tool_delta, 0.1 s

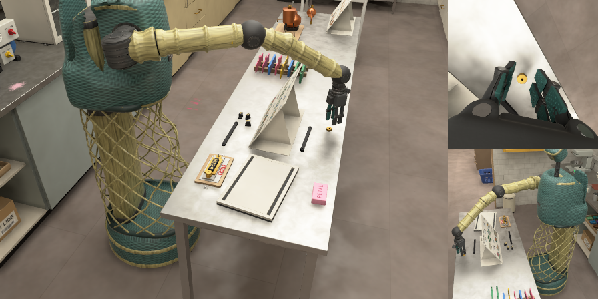R 523 1084 1698, 1 100 0, 37 -1 -93, 40. Base. Camera 1149, 0 60 80, 100 1 0

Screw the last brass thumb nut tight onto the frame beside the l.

R500500504 B500500500
